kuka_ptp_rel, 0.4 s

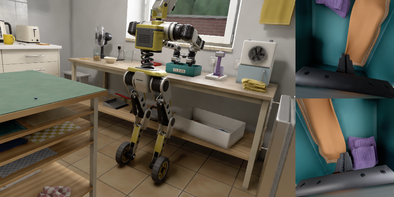R joints 74 2 -85 36 77 -80 -56, 580 -63 811, 0 0 -100, 100 2 0, 2. L joints 75 7 -87 43 79 -79 -53, 577 87 811, 0 0 -100, -100 -1 0, 2. Torso joints 398. Base. Camera -1403 -869 1121, 81 51 -28, 55 -83 8

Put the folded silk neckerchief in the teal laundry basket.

R: PTP_REL {A1 0.41, A2 0.19, A3 0.17, A4 0.50, A5 0.04, A6 -0.50, A7 0.24}
R: GRIP(0.8)
L: PTP_REL {A1 0.21, A2 0.01, A3 0.12, A4 0.13, A5 0.00, A6 -0.25, A7 0.09}
L: GRIP(0.0)
